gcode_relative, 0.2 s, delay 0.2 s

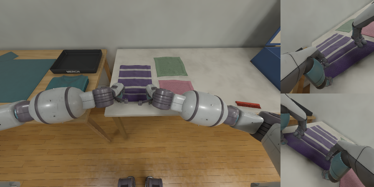R 576 -61 30, 10 4 -99, 99 7 10, 41, tips 21 28 153, 30 89 154, 6 89 154. L 589 130 30, 11 -4 -99, -99 6 -11, 39, tips 21 -29 153, 30 -88 154, 6 -88 154. Base. Head 0 54. Camera 192 0 624, 58 0 -81, 0 -100 0

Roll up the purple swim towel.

T1 G91 G1 X0.1 Y0.2 Z-1.1 A0.0 B-0.2 C0.0 S42.3
T2 G91 G1 X0.0 Y0.0 Z0.0 A0.0 B-0.2 C0.0 S42.5
T2 M100 (index) 0.0 -0.6 0.9
